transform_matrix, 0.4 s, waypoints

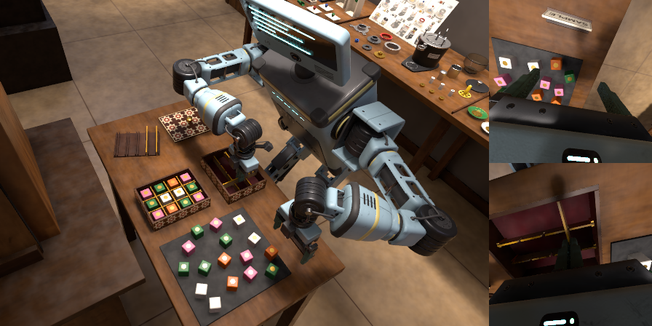R 374 46 48, 0 0 -100, 4 100 0, 2. L 435 362 144, 0 -1 -100, 2 100 -1, 110. Base. Camera 880 624 968, -45 -50 -74, -82 57 11
right matrix: -0.999 0.036 0.004 0.374 0.036 0.999 0.005 0.046 -0.003 0.005 -1.000 0.048; gripper: 0.002
left matrix: -1.000 0.020 -0.001 0.435 0.020 1.000 -0.007 0.362 0.001 -0.007 -1.000 0.144; gripper: 0.110
base: 0.000 0.000 0.000

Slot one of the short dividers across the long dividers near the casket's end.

right matrix: -0.999 0.036 0.004 0.375 0.036 0.999 0.006 0.046 -0.004 0.006 -1.000 0.032; gripper: 0.000
